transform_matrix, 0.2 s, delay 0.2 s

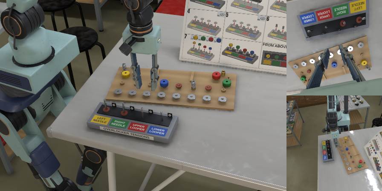R 487 -17 100, 0 0 -100, -98 -18 0, 35. Base. Camera 1003 -885 870, -40 66 -63, 88 46 -8
matrix: 0.184 -0.983 -0.003 0.487 -0.983 -0.184 0.000 -0.017 -0.001 0.003 -1.000 0.100; gripper: 0.035
base: 0.000 0.000 0.000

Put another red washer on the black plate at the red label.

matrix: 0.248 -0.969 -0.001 0.527 -0.969 -0.248 0.008 0.068 -0.008 -0.001 -1.000 0.079
